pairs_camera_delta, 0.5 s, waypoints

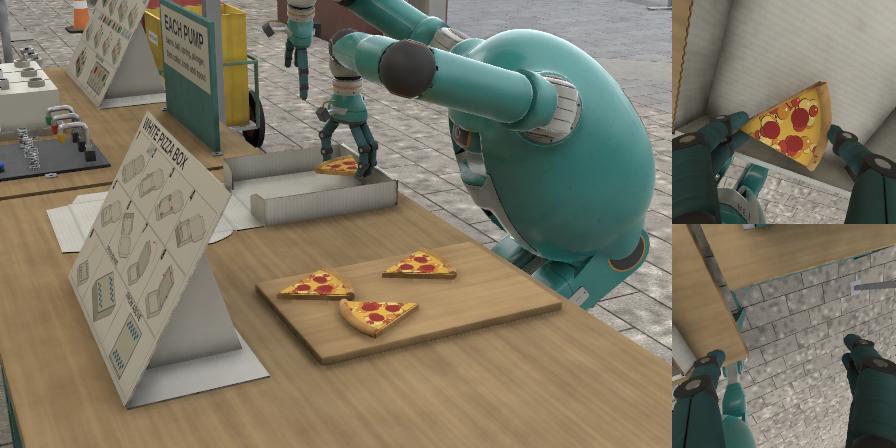R -86 -335 2122, -6 79 61, -20 -61 77, 126, tips 0 -75 145, 12 73 147, -12 74 147. L 21 -121 1878, -1 93 37, -71 -27 65, 85, tips 0 55 146, 12 -47 146, -12 -47 147. Base. Camera 647, 0 -93 -37

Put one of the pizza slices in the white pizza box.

R: position x=+0 y=+0 z=+0 grip=-1 index index_x=+0 index_y=+0 index_z=+0 middle middle_x=+0 middle_y=-1 middle_z=+0 | L: position x=+0 y=+41 z=+16 rotation rx=+0.0 ry=-0.1 rz=+0.0 grip=-16 thumb thumb_x=+0 thumb_y=-10 thumb_z=+0 index index_x=+0 index_y=+10 index_z=+0 middle middle_x=+0 middle_y=+9 middle_z=+0 | base forward=+0 left=+0 turn_left=+0.0
